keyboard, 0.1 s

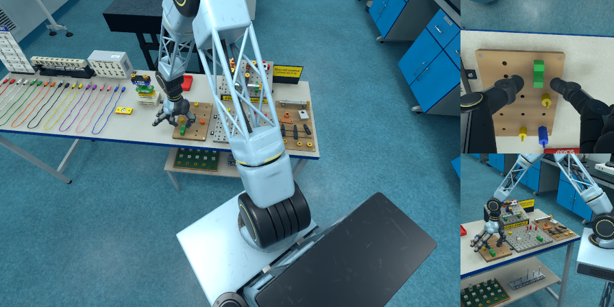R -247 787 669, -4 100 1, -99 -5 11, 40, tips 0 -33 176, 30 125 157, 0 30 178, -30 124 157. Camera 875, 0 85 53, 100 0 0

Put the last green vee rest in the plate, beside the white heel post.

> a1 f5
